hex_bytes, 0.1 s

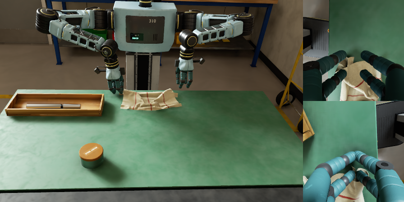R -138 683 1101, 14 99 0, 13 -2 99, 0, tips 18 -2 131, 19 6 133, -19 11 131, -19 -4 131. L 177 630 1102, 0 100 -3, 18 -3 -98, 22, tips 18 19 131, 19 -19 131, -19 -19 131, -19 19 131. Base. Camera 706, 2 56 83, 100 -4 0

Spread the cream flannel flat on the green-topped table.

8007F78017F87C67F5FEA80080080080080080080080080080080080072C8877E97F17FA829CC6800800800800800800800800800800800800800800800
